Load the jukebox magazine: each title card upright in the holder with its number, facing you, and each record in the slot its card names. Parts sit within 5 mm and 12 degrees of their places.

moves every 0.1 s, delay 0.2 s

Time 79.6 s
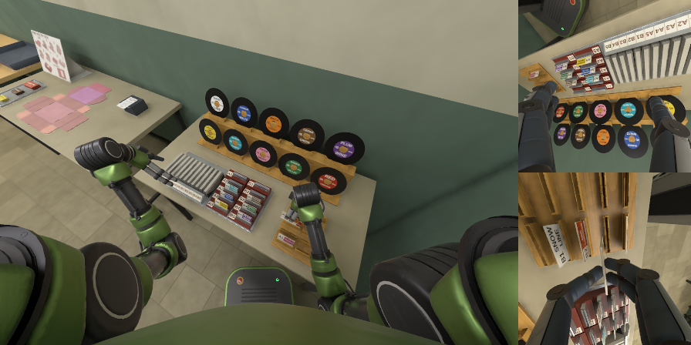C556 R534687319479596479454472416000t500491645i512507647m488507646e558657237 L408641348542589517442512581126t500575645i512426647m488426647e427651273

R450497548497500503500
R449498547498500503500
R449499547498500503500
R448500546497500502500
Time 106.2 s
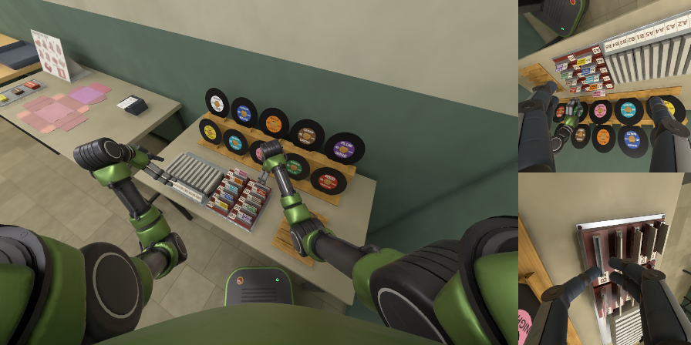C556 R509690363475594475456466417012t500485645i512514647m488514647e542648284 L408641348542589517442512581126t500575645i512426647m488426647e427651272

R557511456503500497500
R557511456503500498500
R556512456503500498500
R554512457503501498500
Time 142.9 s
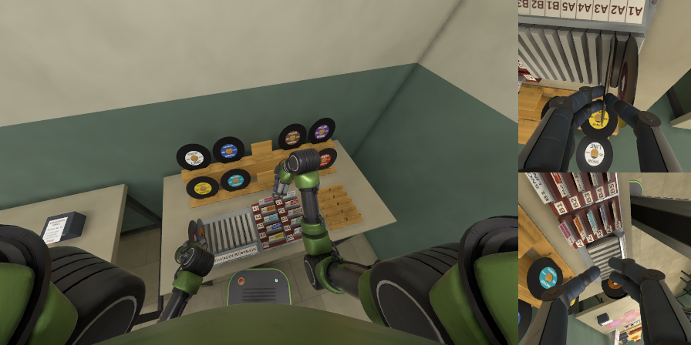C556 R519663335473593474510476403011t500485645i512514647m488514647e552656263 L435700292497586551403509478000t500507645i512493646m488493646e425636187

L502499500t500502500i500497500m500497500
L502500500t500503500i500496500m500496500
L503499500t500505500i500495500m500495500
L502495498t500505500
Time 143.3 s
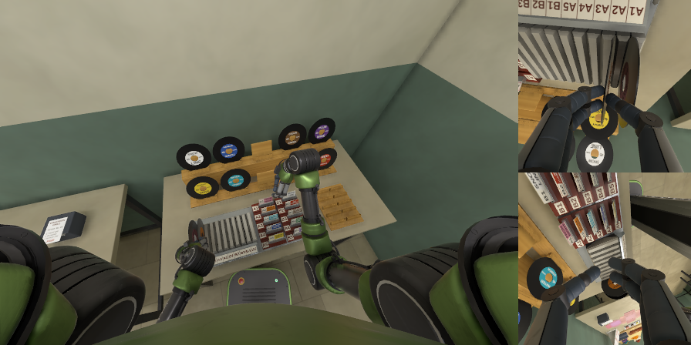C556 R519663335473593474510476403011t500485645i512514647m488514647e552656263 L435700292497586551403509478002t500510645i512490646m488490647e425637188

L502489497
L502482498500501500500
L504477503499504500500
L507475517499510500500
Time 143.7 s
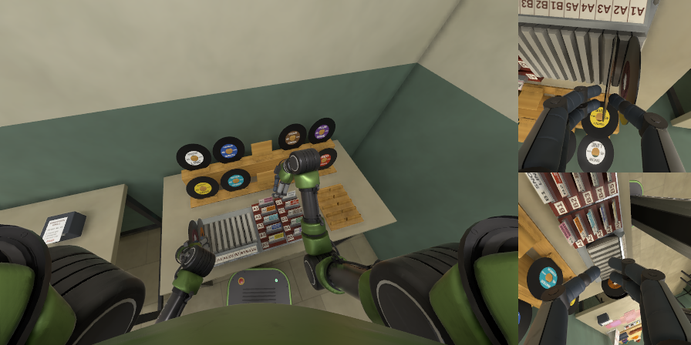C556 R519663335473593474510476403011t500485645i512514647m488514647e552656263 L436697292497586550403509479011t500515645i512487646m488487647e423636188

L508476531498515499500
L509480541498520499500
L508485545498522498500
L508489547498524498500
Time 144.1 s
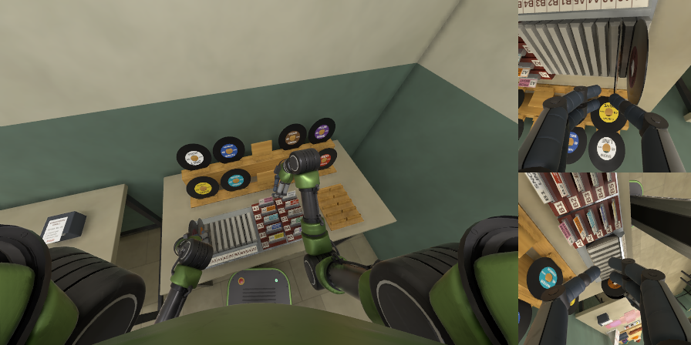C556 R519663335473593474510476403011t500485645i512514647m488514647e552656263 L438690298503587549401510490011t500515645i512487646m488486647e428638190

L507493548498524498500
L507495550498525499500
L507496552498525499500
L508498553498525499500
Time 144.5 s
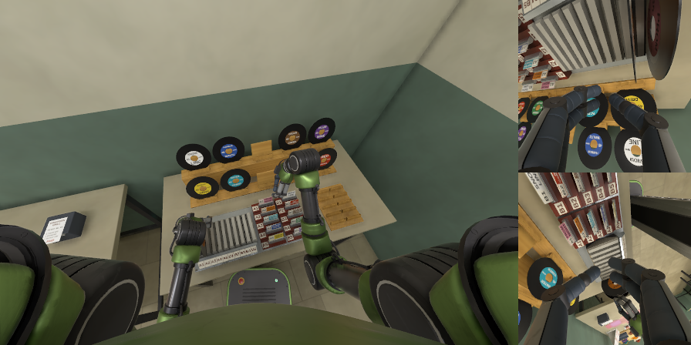C556 R519663335473593474510476403011t500485645i512514647m488514647e552656263 L442687316520588542403512520011t500515645i512487646m488486647e443649204

L508499554498524498500
L509500554497524498500
L509501554497524498500
L509502553498525498500
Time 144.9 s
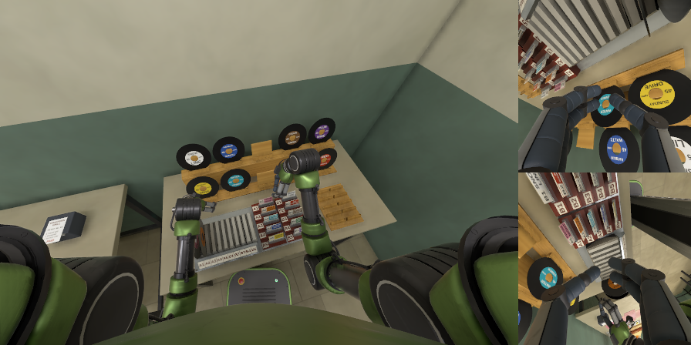C556 R519663335473593474510476403011t500485645i512514647m488514647e552656262 L445686335533589532413515547011t500515645i512487646m488486647e446656225

L509503553498525498500
L509504552498524498500
L509504552498524498500
L509505551498524499500
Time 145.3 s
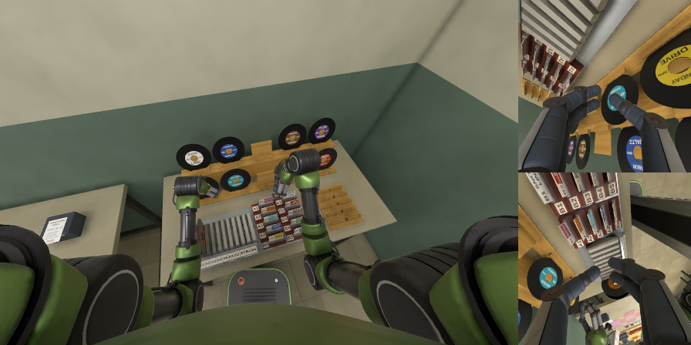C556 R519663335473593474510476403011t500485645i512514647m488514647e552656262 L448688350541589519428519567011t500515645i512487646m488486647e445658242

L509506550498524499500
L510507548497524499500
L511508546497523498500
L511510543498520498500
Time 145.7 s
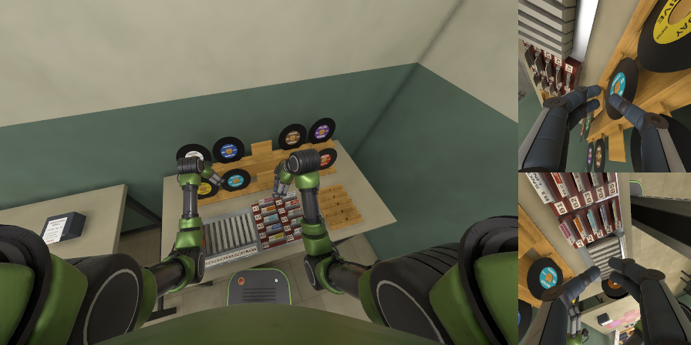C556 R519663334473593474510476403011t500485645i512514647m488514647e552656262 L451690370546589502453523585011t500515645i512487646m488486647e443654269

L511513536499516498500
L510515523500510499500
L509516510500505500500
L507515501
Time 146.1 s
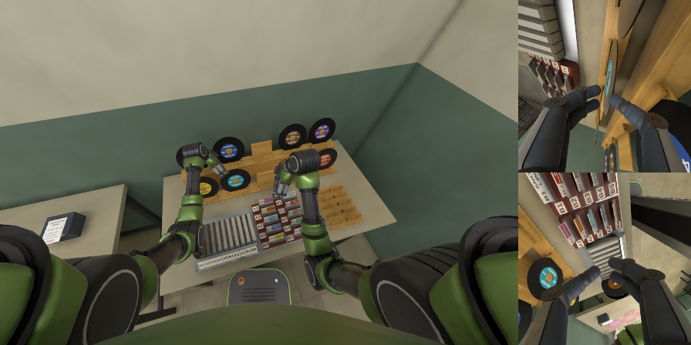C556 R519663334473593474510476403011t500485645i512514647m488514647e552656261 L455695382547587489473526592011t500515645i512487646m488486647e441647285

L505513497
L503508497
L501504498
hold
